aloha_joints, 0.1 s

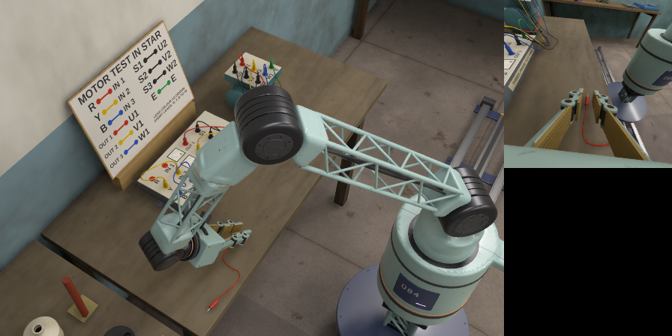R joints 46 49 103 -27 75 -16, 313 -510 854, -75 16 -64, 21 98 0, 24. Torso joints 41. Base. Camera 1029 17 2281, -51 -35 -78, -55 83 -1
[0.811, 0.849, 1.801, -0.466, 1.302, -0.280, 0.14, 0.041, 0.000, 0.000, 0.000]

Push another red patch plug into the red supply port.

[0.812, 0.854, 1.798, -0.462, 1.300, -0.279, 0.14, 0.041, 0.000, 0.000, 0.000]
